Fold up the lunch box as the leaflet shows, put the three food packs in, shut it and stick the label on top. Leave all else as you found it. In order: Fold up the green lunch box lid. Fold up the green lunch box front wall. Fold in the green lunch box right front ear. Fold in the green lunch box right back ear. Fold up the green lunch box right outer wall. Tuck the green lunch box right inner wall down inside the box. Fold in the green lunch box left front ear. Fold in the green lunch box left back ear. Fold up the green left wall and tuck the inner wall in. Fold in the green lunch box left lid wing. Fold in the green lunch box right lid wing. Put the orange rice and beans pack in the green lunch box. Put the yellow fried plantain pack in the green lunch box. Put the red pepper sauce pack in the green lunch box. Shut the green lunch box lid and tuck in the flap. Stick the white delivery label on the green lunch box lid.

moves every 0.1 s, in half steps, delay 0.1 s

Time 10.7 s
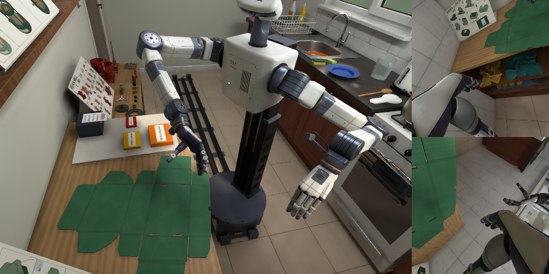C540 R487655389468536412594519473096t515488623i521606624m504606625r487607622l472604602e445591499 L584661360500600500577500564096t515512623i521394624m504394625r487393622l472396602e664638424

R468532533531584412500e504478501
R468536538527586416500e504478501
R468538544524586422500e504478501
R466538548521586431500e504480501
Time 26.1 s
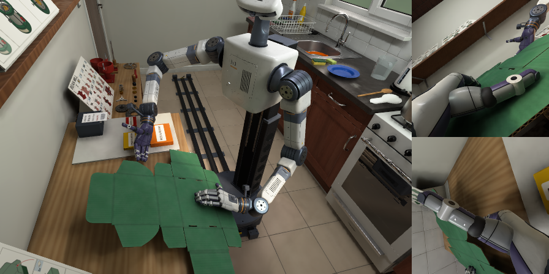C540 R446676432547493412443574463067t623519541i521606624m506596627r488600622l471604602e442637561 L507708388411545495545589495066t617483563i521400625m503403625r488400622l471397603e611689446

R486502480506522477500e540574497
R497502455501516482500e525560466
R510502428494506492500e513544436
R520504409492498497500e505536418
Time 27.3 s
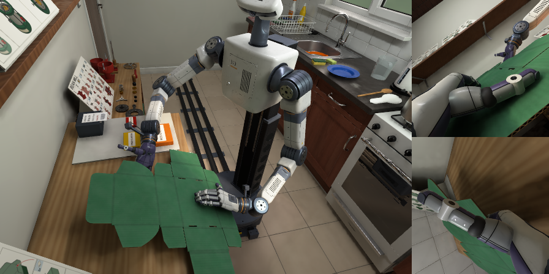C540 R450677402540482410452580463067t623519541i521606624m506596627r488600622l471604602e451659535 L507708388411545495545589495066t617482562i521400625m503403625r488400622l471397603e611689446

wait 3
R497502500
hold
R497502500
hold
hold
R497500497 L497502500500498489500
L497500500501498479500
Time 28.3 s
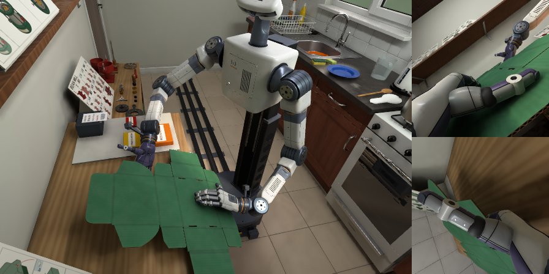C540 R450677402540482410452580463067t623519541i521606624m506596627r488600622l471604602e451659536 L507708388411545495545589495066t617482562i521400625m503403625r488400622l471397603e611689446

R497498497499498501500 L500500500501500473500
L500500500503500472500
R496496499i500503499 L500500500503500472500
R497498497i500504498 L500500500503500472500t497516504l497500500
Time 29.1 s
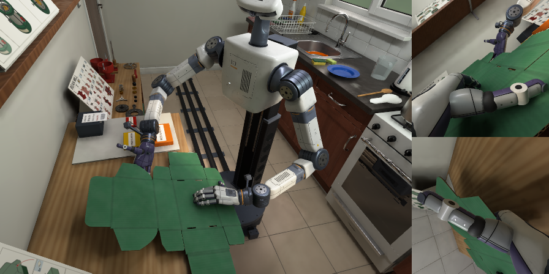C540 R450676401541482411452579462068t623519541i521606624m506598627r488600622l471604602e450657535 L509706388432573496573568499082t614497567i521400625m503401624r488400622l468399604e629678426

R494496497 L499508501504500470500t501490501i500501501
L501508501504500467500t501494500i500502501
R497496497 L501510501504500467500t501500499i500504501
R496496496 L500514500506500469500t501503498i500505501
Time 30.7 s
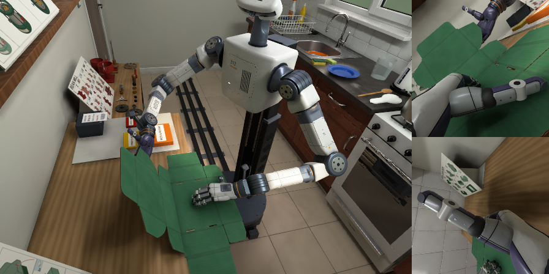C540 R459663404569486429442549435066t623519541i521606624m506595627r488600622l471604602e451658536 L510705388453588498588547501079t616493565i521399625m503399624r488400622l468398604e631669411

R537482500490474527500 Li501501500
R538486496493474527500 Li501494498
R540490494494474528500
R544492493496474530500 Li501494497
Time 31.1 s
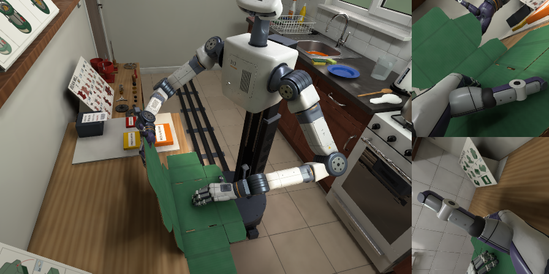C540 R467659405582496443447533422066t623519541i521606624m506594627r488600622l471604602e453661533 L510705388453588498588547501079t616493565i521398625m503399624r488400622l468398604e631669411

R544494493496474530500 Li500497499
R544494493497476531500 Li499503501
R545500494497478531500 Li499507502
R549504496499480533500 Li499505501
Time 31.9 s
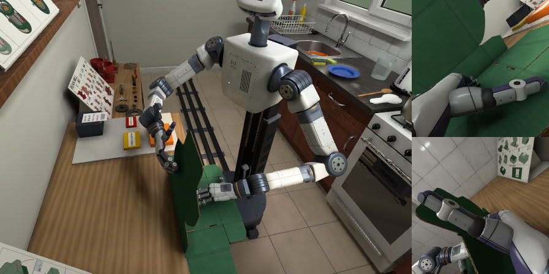C540 R487660404589535471465510407065t623519541i521606624m506593627r488600622l471604602e450654523 L510705388453588498588547501080t616493565i521398625m503398624r488400622l468398604e631669411

R549520496500486537500e490474473 Li500508501
R551524497500486537500 Li500508501
R549526498500488537500 Li500509502
R550530501499490535500 Li500509502
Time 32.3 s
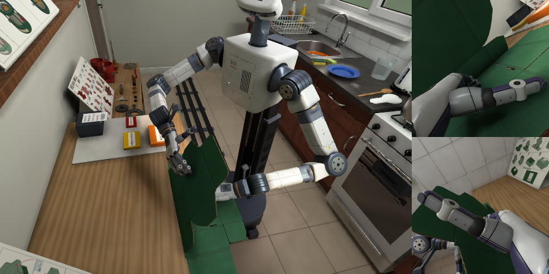C540 R497665404580557479474502404065t623519541i521606624m506592627r488600622l471604602e447649518 L510705388453588498588547501079t616493565i521400625m503399624r488400622l468398604e631669411

R545536506499492535500
R544538507500492537500 Li499508502
R531528506500494528500l501500501 Li499507502
hold
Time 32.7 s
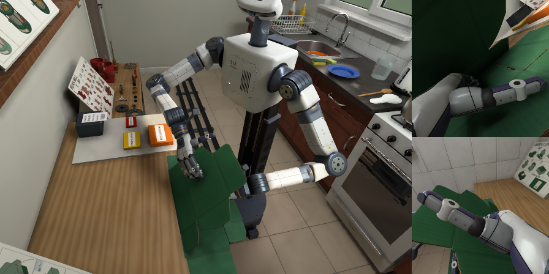C540 R506672406564575483480495402065t623519541i521606624m506592627r488600622l471604602e448647514 L510705388453588498588547501078t616493565i521400625m503399624r488400622l468398604e631669411

Rl501500500
Li500507502
R500502497 Li500507501
Li501505501
Li501500500
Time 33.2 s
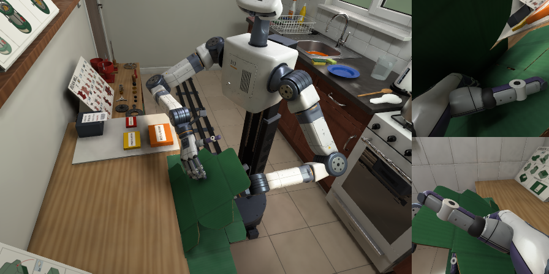C540 R508674406560579484482494402065t623519541i521606624m506593627r488600622l471603603e448647513 L510705388453588498588547501078t616493565i521400626m503399624r488400622l468398604e631669411

Li501500500
Li501499499
Li501498499
Li500499499
Re496490499 Li500502500
Re484468496 Li499505501
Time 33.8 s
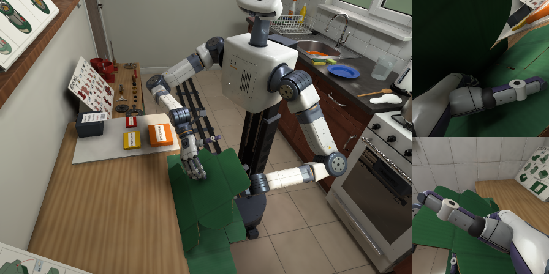C540 R508674406560579484482494402065t623519541i521606624m506593627r488600622l471603603e448647513 L510705388453588498588547501080t616493565i522397624m503398624r488400622l468398604e631669411

Re477448492 Li498508502
R500502497e475438489 Li498506502
Re479438487 Li498506502
Re483442486 Li499506502
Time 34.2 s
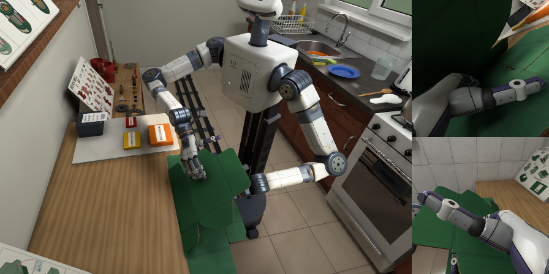C540 R508674406560579484481494402065t623519541i521606624m506593627r488600622l471603603e444638512 L510705388453588498588547501079t616493565i520399625m503399624r488400622l468398604e631669411

L501516499i500507502
hold
Li501508502
hold
Li501505501
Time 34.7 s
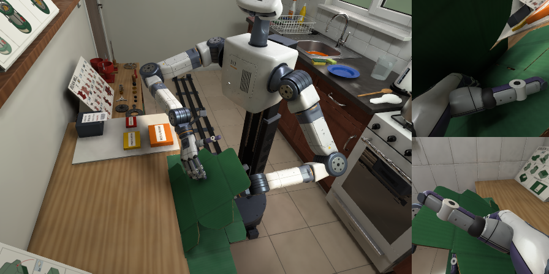C540 R508674406560579484481494402065t623519541i521606624m506592627r488600622l471603603e442631510 L510705388453588498588547501078t616493565i521400626m503400624r488400622l468398604e631669411

Li501501500
R480492500500496500500 Li501498499
R442470504501492499500 Li501497499
R408454507503490497500 Li500498499
R393454506503490497500 Li499501499
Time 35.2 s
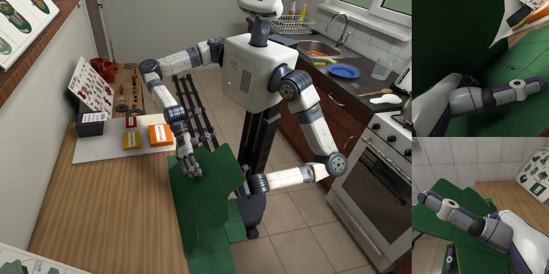C540 R501670407560579486485494401065t623519541i521607624m506592627r488600622l471603603e440627511 L510705388453588498588547501080t616493565i522397625m503398624r488400622l468398604e631669411

R390468506503492497500 Li498504500
R388482507503492497500 Li498506501
R385498507500492497500 Li499507503
R385512507500492497500
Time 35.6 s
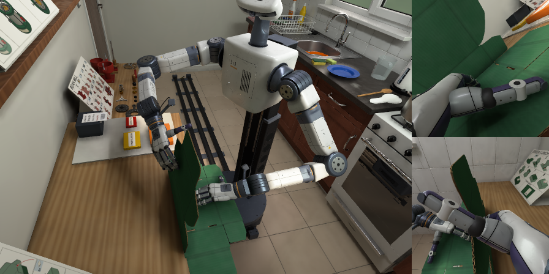C540 R479663409563578491491496401065t623519541i521607624m506592627r488600622l471603603e438625518 L510705388453588498588547501079t616493565i520399624m503399624r488400622l468398604e631669411

R397522522500498500500e499514521 L501494499501504490500i500506502
R420526544497506506500 L504458496499508487500i501507502
R439526572494518511500 L501440490496514484500i502507502
R464522599490526516500 L493450484491522483500i501500500m500502500
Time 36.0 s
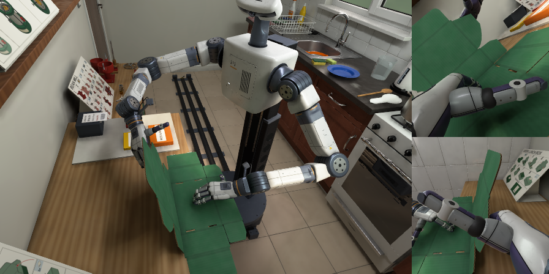C540 R459668415561578489490494401065t623519541i521607624m506592627r488600622l471603603e437629524 L510700388457590499590543498073t616493565i521405627m503406625r488400622l468398604e631667409

R481520613489530520500 L487472482489528480500i500496499
R492522610489530520500 L486486477487528479500i500494498
R510526586490526518500 L487490476487526479500
R533526552490516518500 L489492480490522482500i500498499
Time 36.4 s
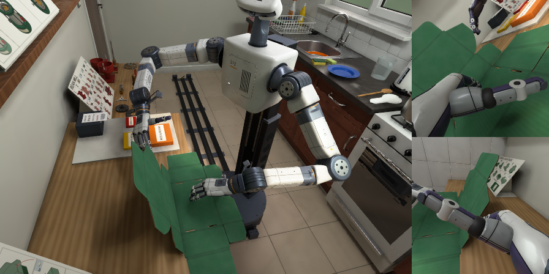C540 R455672436546584471470484406065t623519541i521607624m506592627r488600622l471603603e436626552 L508695384470595498593529478074t616493565i521402626m503407625r488400622l468398604e625661397

R551526528492510520500 L490492484491520486500
R559526520493510521500e526562531 L490494484493520487500
R568530517490510524500e540594528 L489492483491522486500
R575534518489512528500e551606522 L487490482489524483500
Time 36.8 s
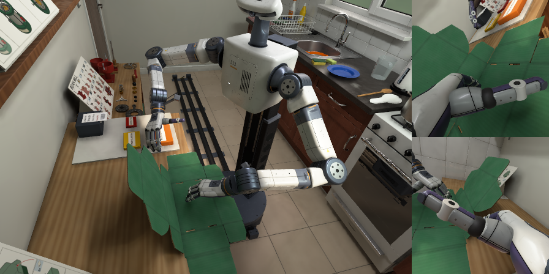C540 R465678442531588463466474410065t623519541i521607624m506592627r488600622l471603603e440630562 L507693380480598496591517462074t616493565i521401625m503407625r488400622l468398604e617659390

R585538517489514531500 L486490480489526480500
R592540515489514534500 L484490479489528480500
R603544510487514533500 L486490477489530480500
R606542504487512530500 L484488479487530479500
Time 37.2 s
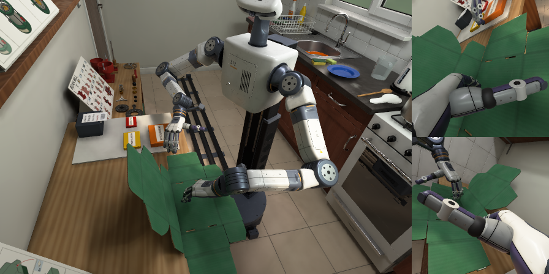C540 R485687446505588453465458417065t623519541i521607624m506592627r488600622l471603603e456659565 L504691375493599490582500442074t616493565i521400625m503407625r488400622l468398604e603655384

R605540494489510525500e592602476 L484488479487528479500
R607538486490506521500e595590467 L484488479486528480500
R606536478490506516500e595578464 L486492477486528480500
R609534476492504514500 L486490477487530479500
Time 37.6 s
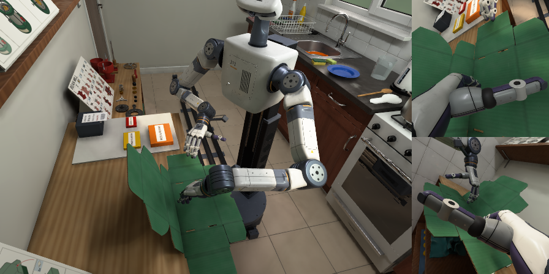C540 R503693444491584447467448421065t623519541i521607624m506592627r488600622l471603603e471674561 L502689371503598482569485430074t616493565i521400625m503407625r488400622l468398604e593653380

R609534476492504514500 L486490480487530479500
R607536477492504514500 L486490480487528479500
R606536478492504514500e592536467 L486490480489528480500
R600532478492502514500e583528464 L486490480487528482500
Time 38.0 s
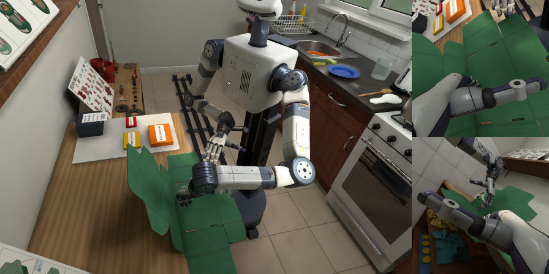C540 R525700439481580443470440426065t623519541i521607624m506592627r488600622l471603603e492686555 L499687367513595472550469419074t616493565i521400625m503407625r488400622l468398604e581648378

R564520484e549514476 L491494489491518489500
R525508494497500503500
hold
hold
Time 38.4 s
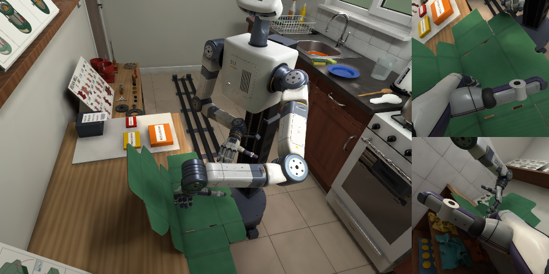C540 R536703436476576440473435429065t623519541i521607624m506592627r488600622l471603603e503690550 L498686364516593466539462416074t616493565i521400625m503407625r488400622l468398604e573644378

hold
Rt500503502i500504498
Rt496521511i501513494m500510500r500503499
Rt479552523i503524486m500531496r499515496l499505497
Rt452571529i505529480m499551483r497528489l495510493
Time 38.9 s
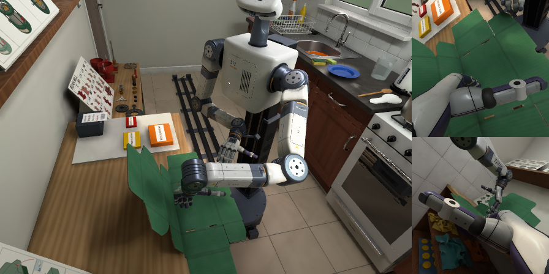C540 R536703436477577440473436429061t622529547i521613621m506597628r488602621l471603603e503690550 L498686364516593466539462416074t616493565i521400625m503407625r488400622l468398604e574644378

Rt442563523i505525479m498544481r496536481l491516486
Ri503513487r496529481l490517484
Rm499510491r498515489l493511488
Rt491504502i500501499m500503497l497505494
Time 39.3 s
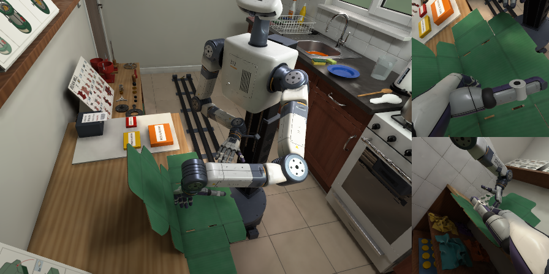C540 R535703436477577440473436429030t570597573i526639603m504645610r484638604l463617593e503690550 L498686364516593466539462416074t616493565i521400625m503407625r488400622l468398604e574644378

Rt495496507i502498502m500477514r500490508l499500500
Rt492489515i502487511m500421513r503445521l503477516
Rt483483517i503477516m501395475r506403496l511433512
Rt474484514m501420442r507409455l517417479
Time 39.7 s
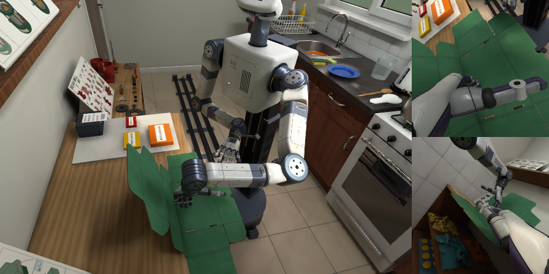C540 R535703436477576440473436429016t560596581i528635607m504620623r484627612l461618591e503690550 L498686364516593466539462416074t616493565i521400625m503407625r488400622l468398604e574644378

Rt476489507i501488506m501467444r504448441l513441455
Ri500496501l509479456
Rt491495496i500493502
Ri500499499m500500498r500501494l501501493
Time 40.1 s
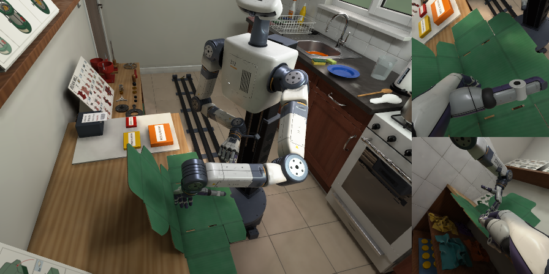C540 R535703436477576440473436429000t532585599i528611622m505540566r490537564l477537561e503690550 L498686364516593466539462416074t616493565i521400625m503407625r488400622l468398604e574644378

R503520486497502500500t500500497i501502498 L503512500500498500500
R510552462492504503500t500499499i501505497r500500498 L508532503500494500500
R510574442490504504500i501504497r500500499 L510546504500494500500
R503574438490504504500i500504497e517506441 L507546501500496500500
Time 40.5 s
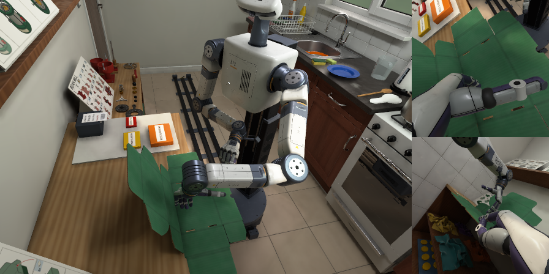C540 R536708433475575438472434431000t533580595i529606624m505540564r490538559l478538555e505690547 L499688365516593466540462417074t616493565i521400625m503407625r488400622l468398604e575646378

R481550451492502503500t500499500i500504497 L503534500
R459514468496502501500i500504497
R453476482i501504497 Li499498500
R467448490504500499500i501504497 Li499495499
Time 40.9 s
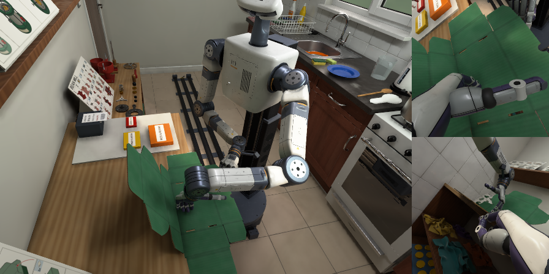C540 R533718423472570435473429435000t533578595i528606624m505540564r490537559l478538554e506691538 L499693365516593467542464417073t616493565i521403626m503407625r488400622l468398604e576648379

R480432492510500496500i501504497 Li499493499
R477426489518500493500i500504497e487498490 Li501490498
R466426483524500490500i500505496e482496473 Li503488497
R458428478530500487500i500507495e477494455 Li505494498
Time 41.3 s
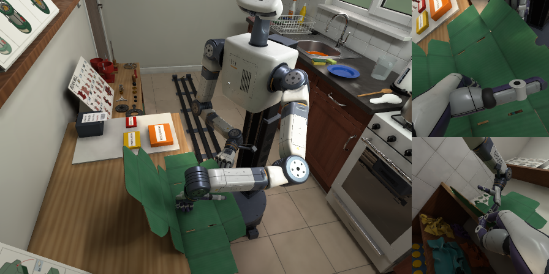C540 R527704421474576441470436430000t533578595i529604625m505540564r490537558l478538554e502690537 L499693365515593467543464417074t616493565i519402626m503407625r488400622l468398604e576648379

R450436470532500484500e474492441 Li507494498
R445448468535500484500i500506496e470486431 Li508494498
R436466465535500484500i500506497e466480429 Li508494498
R432484463535498484500l501500500
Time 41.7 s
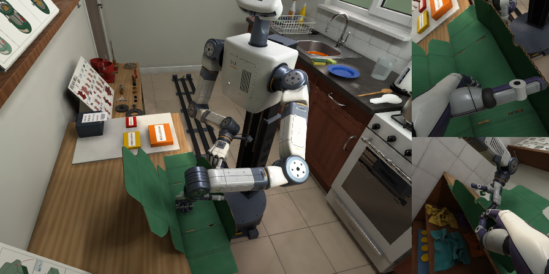C540 R519694417481588457465453419000t533578595i529608621m505540564r490537558l478538554e498689528 L499693365515593468543464417074t616493565i521401626m503407625r488400622l468398604e576648379

R435500469532500487500i499507497 Li505494497
R448508479524500490500i498507497 Li503494498
R467512487514502494500i497507498 Li500494498
Ri496502501 Li497498500
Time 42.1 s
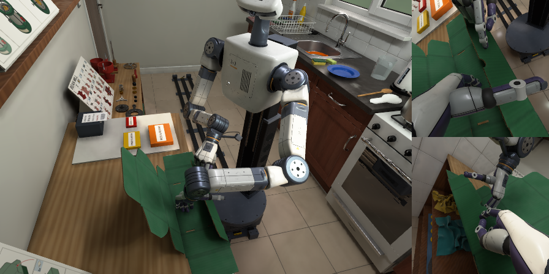C540 R508693412490597476463474411000t533578595i531611619m505540564r490537558l479538554e492684517 L499693365515593468543464417075t616493565i524400624m503407625r488400622l468398604e576648379

Ri496499502 Li494503501
Li493506502
Ri497500500 Li493507502
Ri497499501
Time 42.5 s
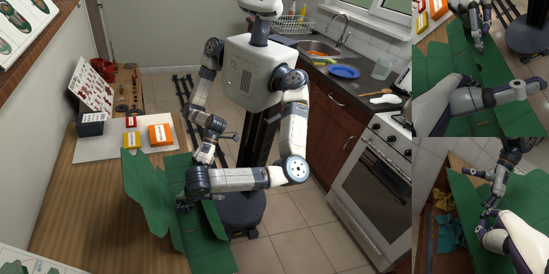C540 R507693412490597478462476411000t533578595i530614620m505540564r490537558l479538554e491684517 L500693366516593468542464417074t616493565i520401625m503407625r488400622l468398604e576648379

Ri497498501 L499516493i497504501
Li501500500
Ri497495502 Li505497499
Li508495498
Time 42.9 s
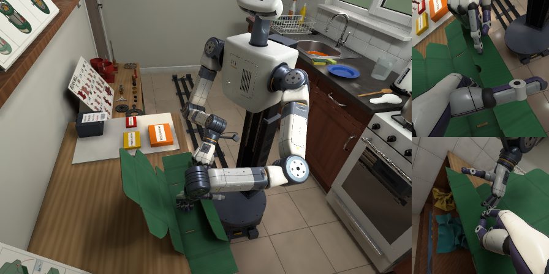C540 R506693412490597478462476411000t533578595i529614619m505540564r490537558l479538554e491684517 L499693366515593468542464416073t616493565i519403626m503407625r488400622l468398604e576648379

Ri497495502 Li508494498
Ri497494502 Li509492497
Ri497493503 Li508492498
Li505495499
Ri498493503 Li501501501
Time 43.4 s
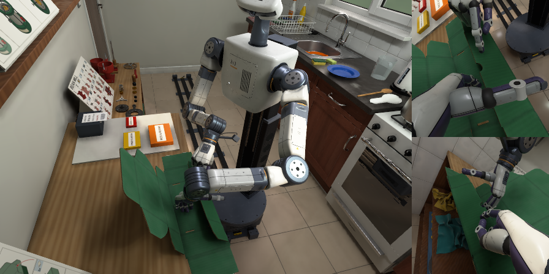C540 R506693412490597477462475411000t533578595i528612621m505540564r490537558l479538554e491684517 L499693365515593468543464417075t616493565i525399625m503407625r488400622l468398604e576648379

R497506500 Li497505502
Ri498494502 Li494506502
Li493506502
Li493504501
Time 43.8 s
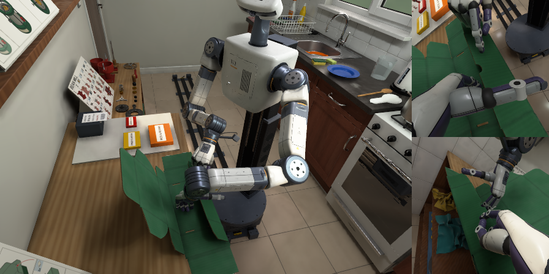C540 R506693412490597477462475411000t533578595i528609622m505540564r490537558l479538554e491684517 L499693366516593468543464417073t616493565i521402626m503407625r488400622l468398604e576648379

R501506499500500500500 Li494502500
R523500508490500504500 Li495496498
R547494518480500509500 L499514493i498494498
R561500527473500513500i499499500e533522547 L503500497494490497500i500494498
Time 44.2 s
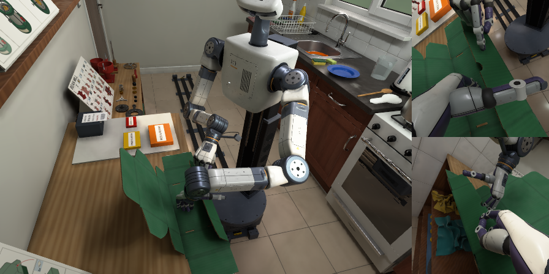C540 R509693413488595473463470412000t533578595i527607622m505540564r490537558l479538554e492685518 L500693366516594468542465416073t616493565i518402626m503407625r488400622l468398604e576648379

R561514527470502513500e533520555 L508486503496482499500i503494498
R561534527470502513500i501503499e534518562 L513484510497474500500i506494498
R559542525470500513500i502504499 L520488517497466500500i504500500
R541534518480498509500 L524496521500462500500i501503501
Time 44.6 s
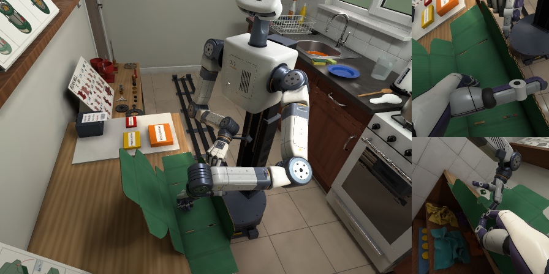C540 R521696418479586454466450421000t533578595i527607622m505540564r490537558l479538554e499689529 L502691367520593470552463423077t616493565i522395624m503407625r488400622l468398604e579648379

L523498520501462501500i498505501
L521502518501462501500
R499502499 L521502518500462500500
L521500518501462501500
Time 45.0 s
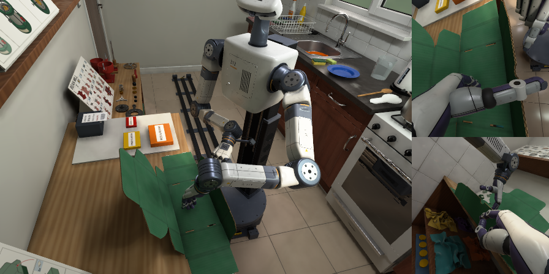C540 R524699419478583449468444424000t533578595i529609622m505540564r490537558l479538554e502690534 L507691371527593476571464440074t616493565i521400625m503407625r488400622l468398604e586650379

L523498520501462501500
L523500520501462501500
L524500518501462501500
L524502518501464501500
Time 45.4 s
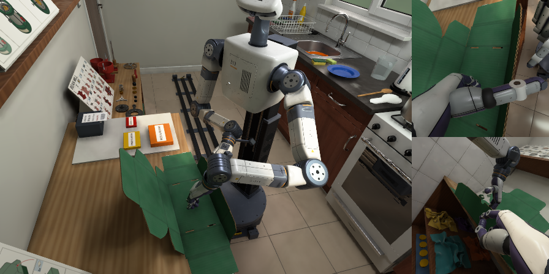C540 R525699419478583449468444424000t533578595i529609622m505540564r490537558l479538554e501690534 L511691376532594485585465461074t616493565i521400625m503407625r488400622l468398604e593652380

R499498499 L521506518501466501500
R486488497508500497500 L514520514500478500500
R472478494516500493500 L506534506500490500500
R463472492520500491500 L500528500
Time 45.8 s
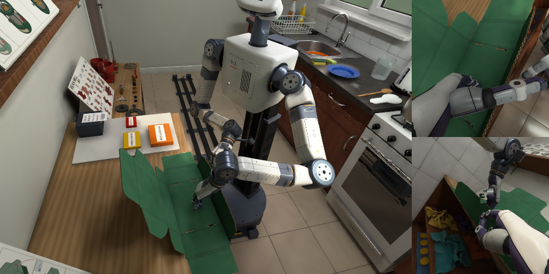C540 R522697419480586453467449421000t533578595i529609622m505540564r490537558l479538554e500689532 L515694379533594492592466479074t616493565i521402625m503407625r488400622l468398604e600653382

R466474492520500491500 Li500498500
R479484493 Li500499501
R490492496506500497500
Rl499500500 Li499496500
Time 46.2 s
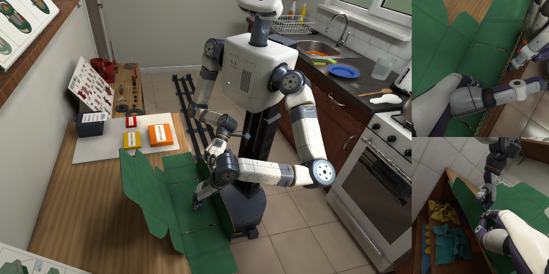C540 R518693418483590461465457417000t533578595i529609622m505540564r490537558l479538554e498688528 L515694379531595493592468479073t616493565i521404626m503407625r488400622l468398604e601654382

Li499492498
Li499493498
Li499493498
Rl501500500
